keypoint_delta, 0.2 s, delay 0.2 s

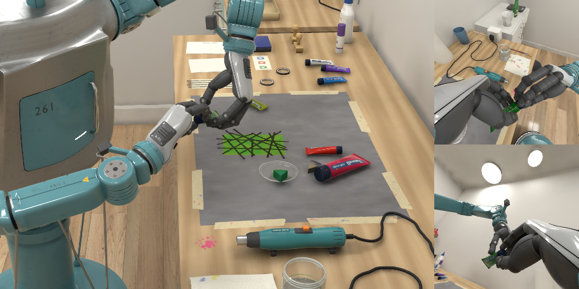R -35 662 1244, 50 31 81, 49 -87 4, 13, tips 16 30 124, 21 59 126, 4 57 125. L -13 669 1271, -67 73 -9, -63 -51 58, 19, tips 15 -29 124, 23 -61 126, 7 -64 125. Camera 904, 0 50 87, 100 0 0

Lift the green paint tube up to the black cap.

R500500500506489501494511500t500506499i500495499m500499500 L500500500510507491491493508t501489497i499508497m500504498
